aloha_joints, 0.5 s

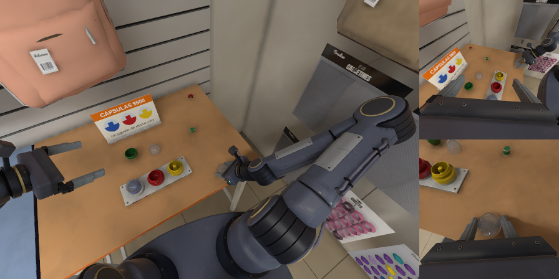R joints 65 49 40 147 8 -33 93, 345 -194 18, 55 32 -77, 50 -87 -1, 52. L joints 24 -3 -2 124 50 60 57, 382 197 282, 43 -75 -50, -89 -46 -6, 110. Torso joints 533. Base. Camera 40 -25 717, 54 -20 -82, -34 -94 0
[0.422, -0.054, -0.028, 2.158, 0.879, 1.044, 1.002, 1.00, 1.141, 0.853, 0.693, 2.559, 0.148, -0.580, 1.618, 0.47, 0.533, 0.000, 0.000, 0.000]

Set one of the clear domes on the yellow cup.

[0.422, -0.053, -0.028, 2.158, 0.879, 1.044, 1.002, 1.00, 1.035, 0.651, 0.789, 2.578, 0.315, -0.454, 1.677, 0.44, 0.533, 0.000, 0.000, 0.000]
